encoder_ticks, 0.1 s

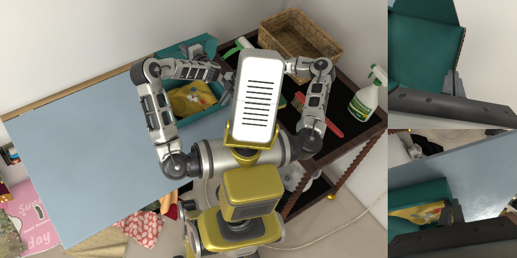R joints 104 33 -120 93 -51 54 112, 442 -68 55, -15 44 -88, -94 -33 0, 6. L joints 130 12 -125 108 -129 84 29, 561 95 277, 91 31 -29, 27 10 96, 2. Torso joints 319. Base. Camera -592 379 1460, 54 -17 -82, -21 -98 7
3229,2420,687,3107,1470,2662,3323,6,3522,2190,631,3272,575,2999,2382,2,319,0,0,2048

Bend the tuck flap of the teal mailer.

3229,2420,687,3107,1470,2662,3323,8,3530,2210,660,3251,644,2971,2321,14,319,0,0,2048
